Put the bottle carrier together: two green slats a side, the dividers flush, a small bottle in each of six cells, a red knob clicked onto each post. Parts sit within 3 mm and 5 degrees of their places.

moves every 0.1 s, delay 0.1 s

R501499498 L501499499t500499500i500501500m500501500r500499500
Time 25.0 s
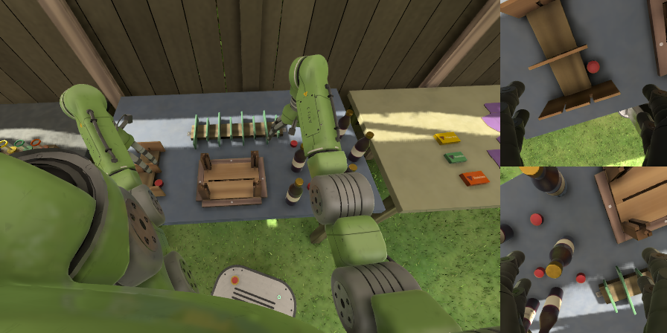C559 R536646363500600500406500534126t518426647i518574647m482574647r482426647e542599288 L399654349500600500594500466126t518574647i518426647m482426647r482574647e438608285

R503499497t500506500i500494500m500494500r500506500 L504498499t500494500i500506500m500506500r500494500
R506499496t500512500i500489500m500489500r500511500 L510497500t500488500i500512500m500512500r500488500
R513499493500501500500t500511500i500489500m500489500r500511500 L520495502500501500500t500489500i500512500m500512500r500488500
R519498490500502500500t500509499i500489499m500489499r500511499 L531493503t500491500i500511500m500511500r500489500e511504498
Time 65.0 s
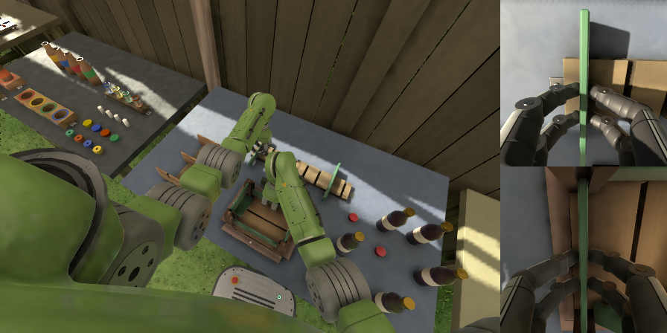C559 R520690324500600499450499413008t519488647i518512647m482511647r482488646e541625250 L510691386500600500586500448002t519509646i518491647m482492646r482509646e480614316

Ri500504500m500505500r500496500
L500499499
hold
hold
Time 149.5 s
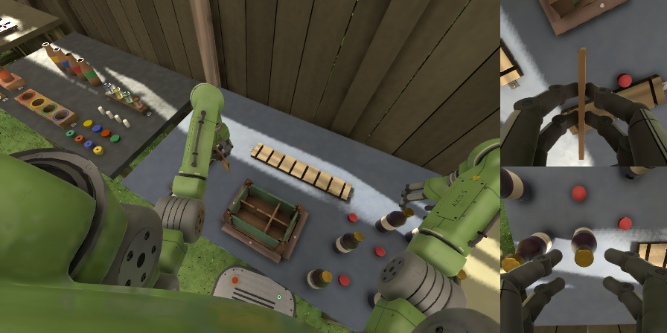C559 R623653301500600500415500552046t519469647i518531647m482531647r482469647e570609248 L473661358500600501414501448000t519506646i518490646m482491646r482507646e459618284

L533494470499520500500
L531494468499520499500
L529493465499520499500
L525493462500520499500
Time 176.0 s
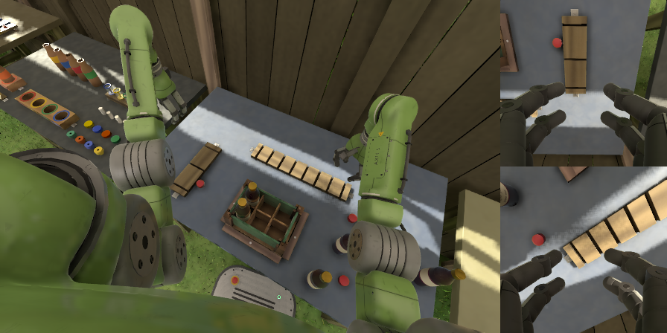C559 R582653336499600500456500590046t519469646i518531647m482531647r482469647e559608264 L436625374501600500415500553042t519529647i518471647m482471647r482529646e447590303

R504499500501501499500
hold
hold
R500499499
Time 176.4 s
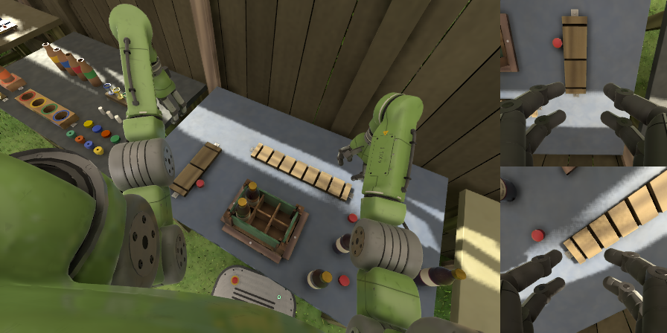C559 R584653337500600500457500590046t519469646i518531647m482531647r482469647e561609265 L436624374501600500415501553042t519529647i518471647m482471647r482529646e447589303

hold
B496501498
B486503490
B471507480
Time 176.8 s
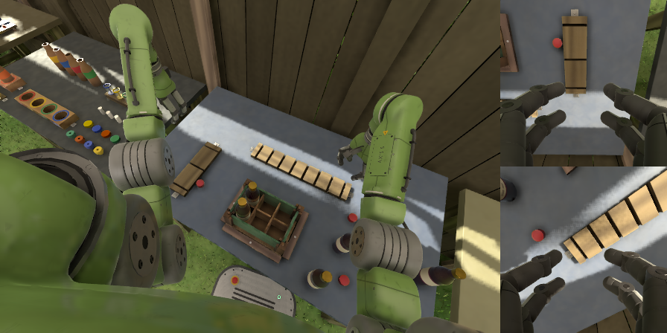C559 R584653336500600500457500590046t519469646i518531647m482531647r482469647e560608263 L436625374501600500415501553042t519529647i518471647m482471647r482529646e446589301

B457511470
B446514463
B441515459
B441515459
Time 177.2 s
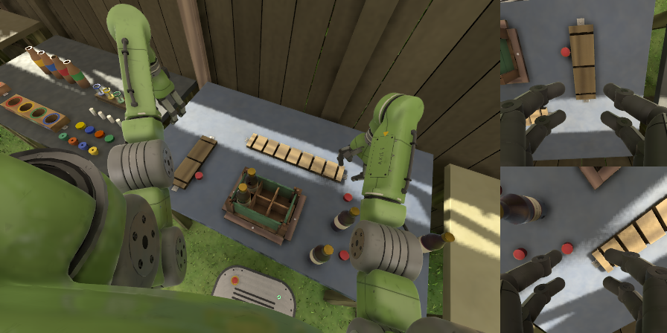C559 R583652336500600501457499590046t519469646i518531647m482531647r482469647e560609264 L435624373501600500415500553042t519529647i518471647m482471647r482529646e447589302

B447514463
B458512470
B472508480
B487503490
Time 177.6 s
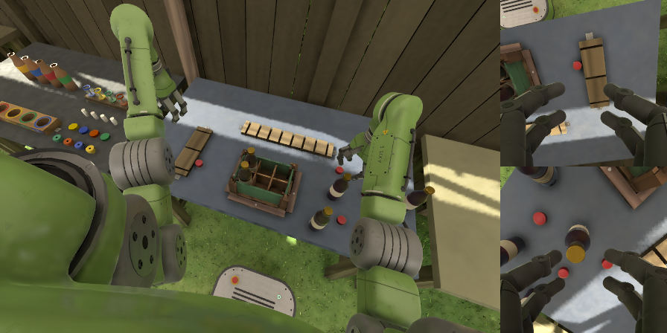C558 R584652338500600501457499590046t519469646i518531647m482531647r482469647e562609268 L437624376501600501415500553042t519529647i518471647m482471647r482529646e448590306

hold
hold
hold
hold
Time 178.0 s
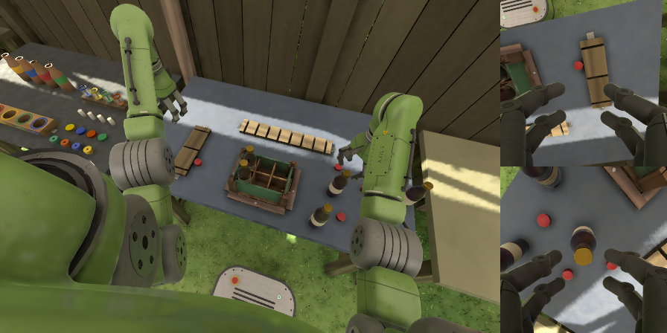C559 R584653337500600500457500590046t519469646i518531647m482531647r482469647e560608265 L436625374500600500415500553042t519529647i518471647m482471647r482529646e447589302

hold
hold
hold
hold
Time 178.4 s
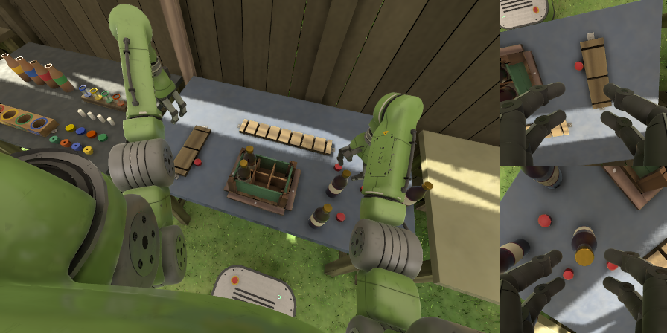C559 R584652337500600501457499590046t519469646i518531647m482531647r482469647e561609266 L436624374501600500415501553042t519529647i518471647m482471647r482529646e448590303

hold
hold
R500505498
R499512498
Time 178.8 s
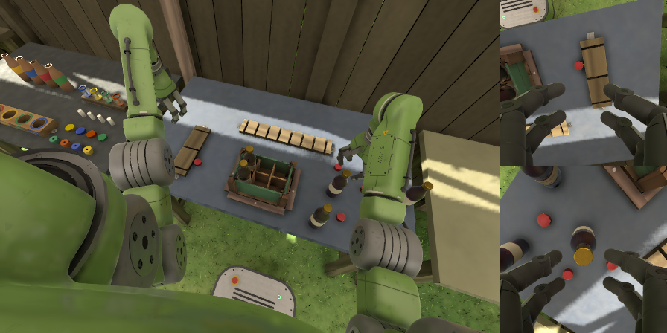C559 R584653337500600500457500590046t519469646i518531647m482531647r482469647e561609265 L436625374501600500415501553042t519529647i518471647m482471647r482529646e447589303

R498523498
R498531499
R499535499
R500533500500500500500
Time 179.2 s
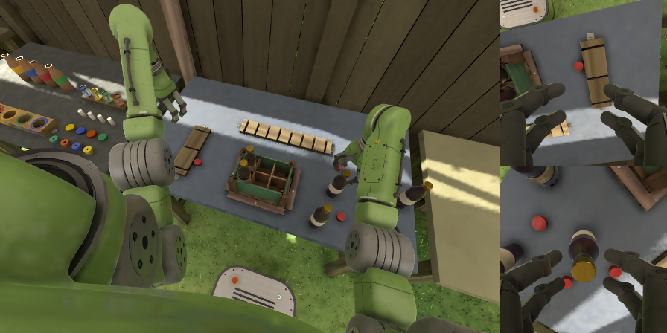C559 R583665337500600500457500590046t519469646i518531647m482531647r482469647e560615265 L436624374501600500415501553042t519529647i518471647m482471647r482529646e447590303

R500529499
R500524498t500502500i500497500m500497500r500503500
R501517498t500505500i500495500m500495500r500505500
R501511499i500495500r500505500
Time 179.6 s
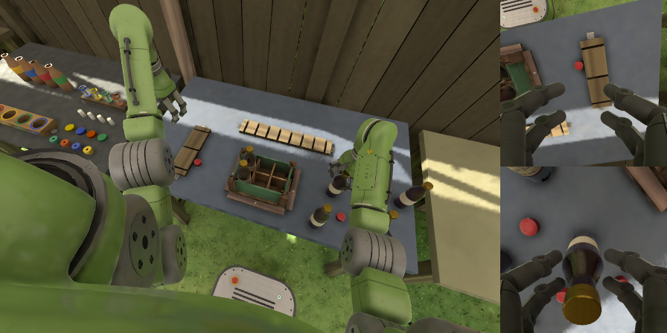C559 R583676337500600500457500590042t519471646i518529647m482529647r482471647e560620264 L436624374501600500415500553042t519529647i518471647m482471647r482529646e447589303

R501506499t500505500i500495500m500495500r500505500
Rt500499500i500495500m500495500r500505500
R500500499t500499500i500499500m500495500r500505500
Rt500501500i500499500m500499500r500501500
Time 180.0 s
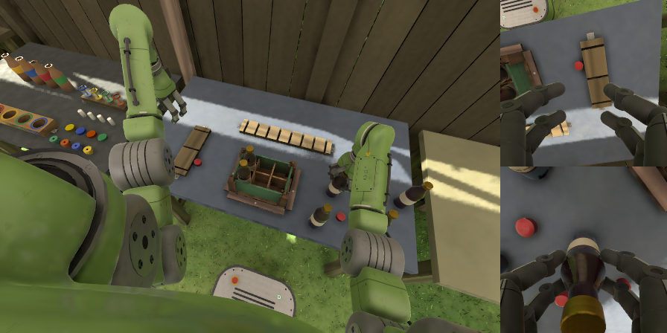C559 R583677337500600500457500590038t519472647i518526647m482524647r482475647e560621264 L436624374501600500415501553042t519529647i518471647m482471647r482529646e447590303

Rt500511498i500486496m500487496r500513496
Rt500518495i500476491m500477491r500524491
Rt500518494i500474490m500476490r500526490
Rm500477491r500524491
R500495499m500477491
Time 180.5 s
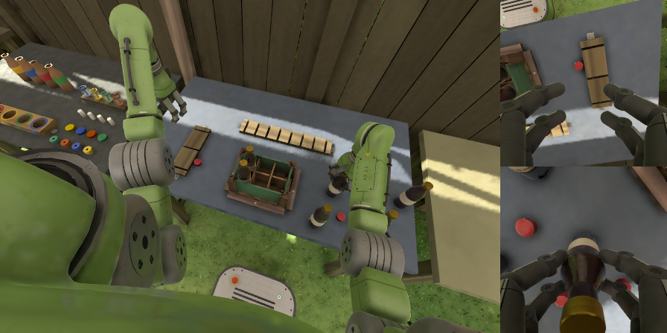C559 R583677337500600500457500590033t519475646i518524646m482522646r482478646e560621264 L436624374501600500415500553042t519529647i518471647m482471647r482529646e447589303

R500488499t499517494i500474490m500476491r500524490
R500477499t499518494i500472489m500474490r500526489
R499466499t499521492i500469487m500471488r500529487
R495456500500501500500t500523490i500466484m500468485r500532484
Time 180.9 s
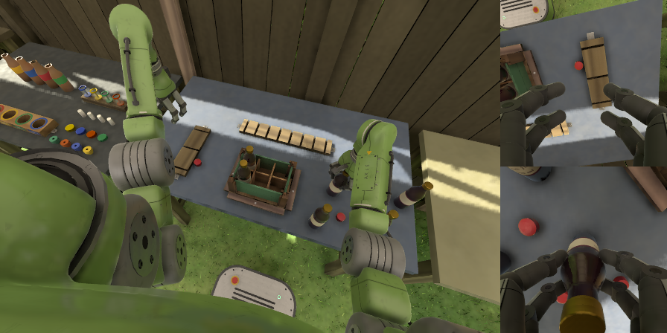C559 R583672337500600500457500590033t519475646i518524646m482521646r482478646e560618264 L436624374501600500415500553042t519529647i518471647m482471647r482529646e447589303

R490450502500503500500i500466485m500471486r500531486
R481449504500506500500m500473487r500529487
R471454507500510500500m500476489r500526488
R462462509499513500500i500464484m500481491r500521490
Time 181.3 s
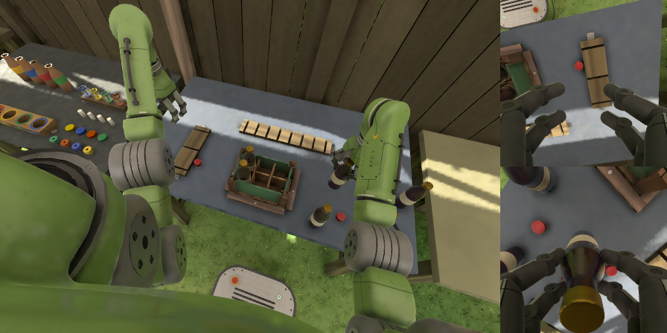C559 R577653339500600501463500593037t521473646i518526647m482514644r482485644e558609267 L436624374501600500415500553042t519529647i518471647m482471647r482529646e447589303

R454472511499515500500
R450482512500516500500t497526490m501482492r501520491
R448491513500517501500
R448497513500518501500
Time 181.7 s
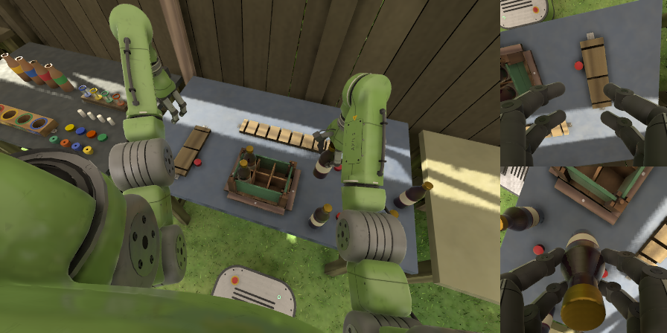C559 R559643344501600500484500599037t521473646i518526647m482514644r482485644e551605272 L436624374501600500415500553042t519529647i518471647m482471647r482529646e447589303

R447499513501518500500
R448500512501517500500
R447500512501517501500i501464483m501482492r501519491
R449500512501517501500
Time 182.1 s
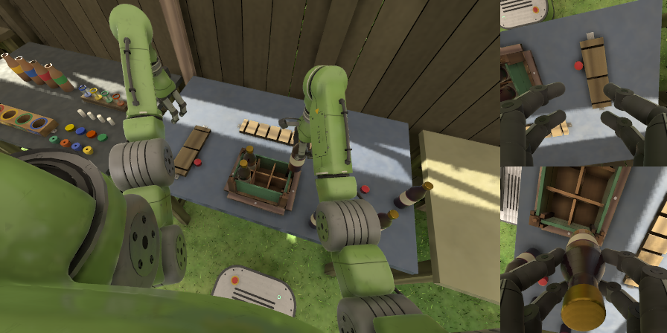C559 R537643350501600500509500600037t521473646i518526647m482514644r482485644e542607279 L436624374501600500415500553042t519529647i518471647m482471647r482529646e447589303

R450500511501516501500i501463483m501482492r501519491
R458500509500514501500i501463483m501482493r501519492
R471499506500510500500i501463483m501482493r501519492
R484498503501506500500i502463483m502483493r502519492
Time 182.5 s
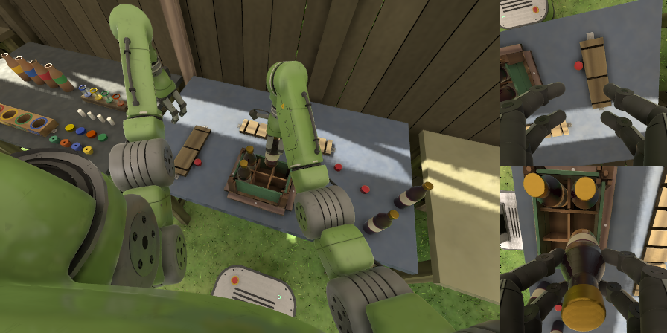C559 R518644356501600499530501595037t521473646i518526647m482514644r482485644e533607285 L436625374501600500415500553042t519529647i518471647m482471647r482529646e448589302

R495498500i502463483m502483492r502519492
Rt497526489i502463482m502483492r502519491
Ri502463482m502483492r502518491
Ri502463482m502483492r502518491
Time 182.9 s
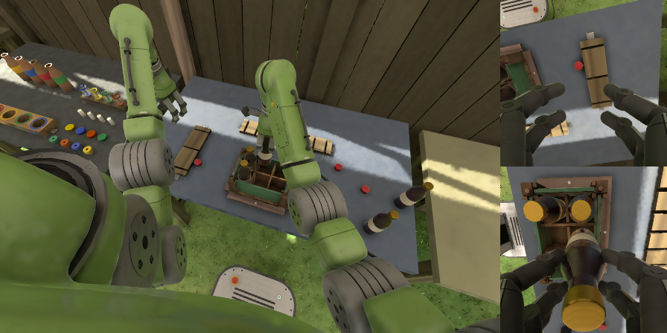C559 R515644357501600500534500594037t520473646i518526647m482514644r482485645e533607286 L436624374501600500415500553042t519529647i518471647m482471647r482529646e448589302

Ri502463482m502483492r502518491
R500499499i502463482m502483492r502518492
R502503498i502463482m502483492r502518492
R504510497501500500500i502463482m502483492r502518492
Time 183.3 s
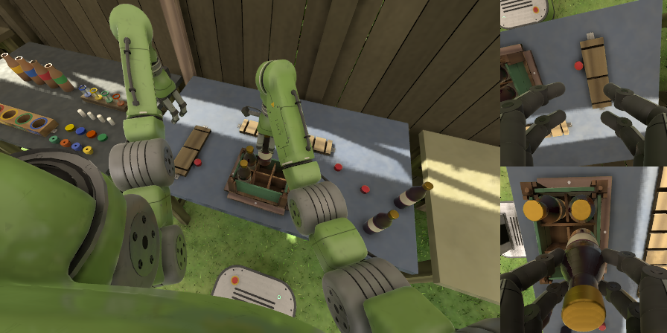C559 R515645357501600500533500594037t520473646i518526647m482514644r482485645e533608286 L436625374501600500415501553042t519529647i518471647m482471647r482529646e448589302

R505520496i502463482m502483492r502518492
R504528497i502463482m503483493r503518492
R503535498i502463482m503483493r503518492
R502538498501500499500i502463482m503483493r503518492
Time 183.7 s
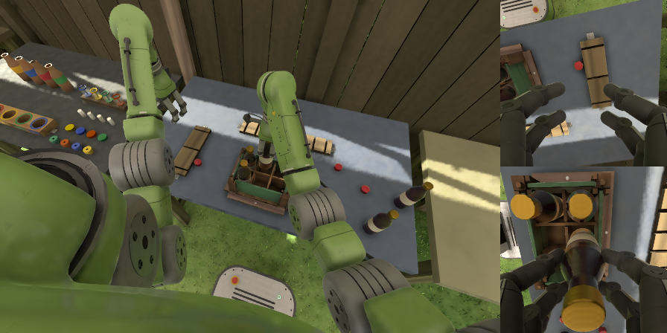C559 R517655356501600500533499594037t520473646i518526647m482514644r482485645e534616284 L436624374501600500415501553042t519529647i518471647m482471647r482529646e447589303

R501536498i503463482m503484493r503518492
R500531498i503463482m503484493r503517493
R500520498t497527489i503463482m503484493r503517493
R501512498t499521493i502471488m502488495r502513495
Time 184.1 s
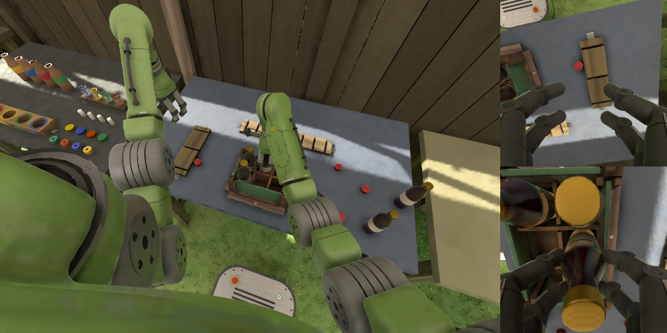C559 R517669356502600501534499594037t520473646i518526647m482514644r482485645e534621281 L436625374501600500415501553042t519529647i518471647m482471647r482529646e448589302

R501505499t499507498i501489497m501496498r501505498
Rt500499500i500501500m500501500r500499500
Ri500501500m500501500
Rt500498500i500501500m500502500r500498500
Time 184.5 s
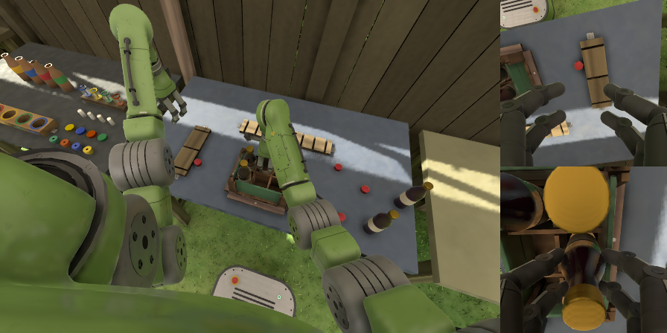C559 R517672356502600501533498594041t521471647i518528647m482515645r482484645e534621281 L436624374501600500415501553042t519529647i518471647m482471647r482529646e448589302

Rt500499500i500501500m500502500r500497500
Rt500497500i500502500m500504500r500496500
Ri500503500m500504500r500496500
Rr500497500
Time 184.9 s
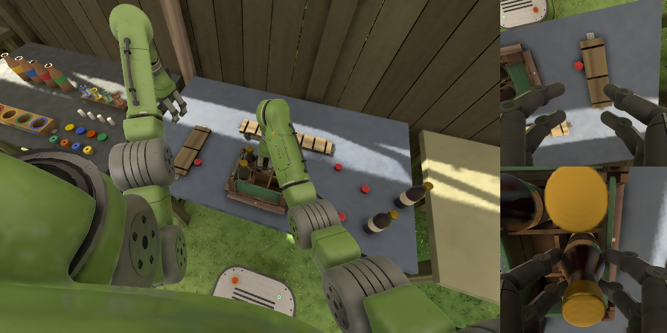C559 R517672356502600501533498594046t521469647i518530647m482518645r482481645e534621281 L436624374501600500415501553042t519529647i518471647m482471647r482529646e448589303

Rt499501500i500500499m500501500r500498500
Rt499503500i500499500
hold
Ri500499500
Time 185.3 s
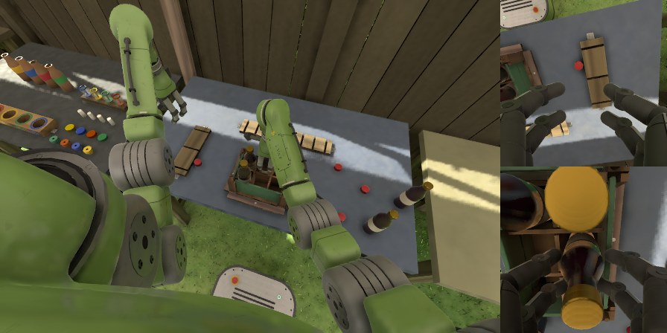C559 R517672356502600501533498594046t520469647i518531647m482520645r482478645e534621281 L436625374501600500415501553042t519529647i518471647m482471647r482529646e448589303

Rt500502499r500501499
hold
R501498498t501502499
R501491498m500499500r500501500
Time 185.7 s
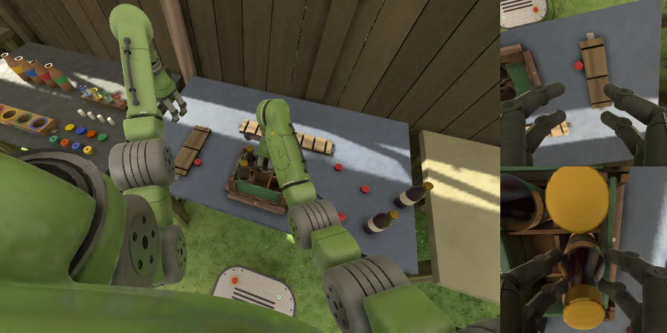C559 R517672356502600501533498594044t520471646i518530647m482520645r482479644e534621281 L436624374501600500415501553042t519529647i518471647m482471647r482529646e448589303

R501481499t501500500i500501500m500502500r500498501
R503468499t499500500m500509501r500492501
R509460497t498498501m500510502r500491502
R526468492
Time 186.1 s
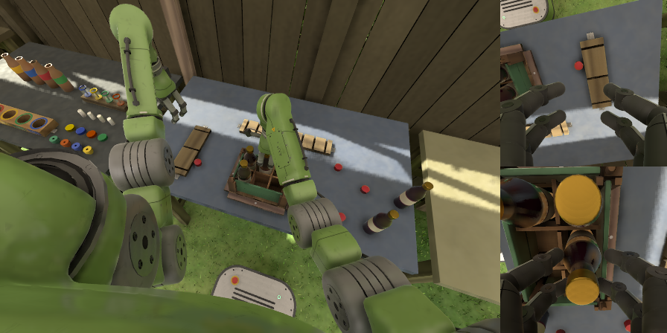C559 R518662356502600502533498594044t520471646i518531647m482524645r482475645e534618282 L436625374501600500415501553042t519529647i518471647m482471647r482529646e448589303

R545483488m500505501r500496501
R556494486r500498500
R559497486499500500500
R559499485r500499500
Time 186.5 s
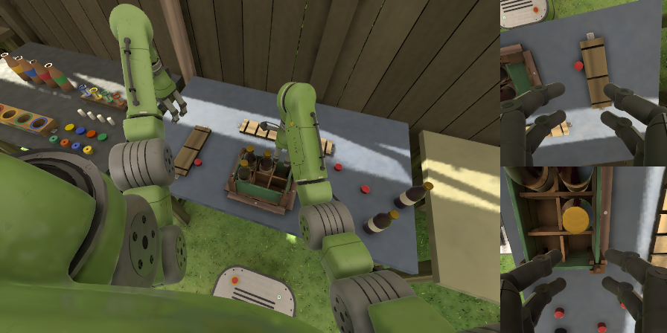C559 R535656352501600502533498594046t519469647i518531647m482530646r482470646e544620278 L436624374501600500415501553042t519529647i518471647m482471647r482529646e448589303

R558499485499500500500
R557498486
R557498486
R557498486
